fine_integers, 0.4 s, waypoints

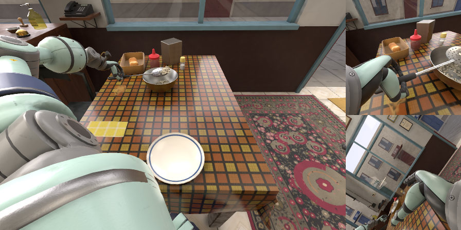R 478 -96 980, -20 98 10, 98 20 5, 96, tips 15 -12 123, 21 106 124, 4 106 125, -13 107 122. L 422 795 831, 32 -29 -90, -64 -77 2, 7, tips 17 -31 107, 18 -62 107, 6 -45 62, -10 -43 56. Camera 104 60 1258, 50 52 -69, 72 -70 -1
47805,-9611,98009,-9724,-12498,-11336,9600,1492,-1201,12307,2112,10562,12425,394,10631,12533,-1256,10666,12163,42184,79535,83068,27329,-9848,6088,722,1715,-3136,10662,1797,-6236,10726,615,-4480,6221,-1015,-4308,5554

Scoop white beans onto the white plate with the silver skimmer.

47806,-9655,97989,-9713,-12505,-11342,9600,1492,-1200,12307,2112,10562,12425,393,10631,12533,-1256,10666,12163,42199,79574,83278,27264,-9741,6254,0,1840,-4157,10220,1988,-5202,10191,613,-4484,6302,-1012,-4306,5578
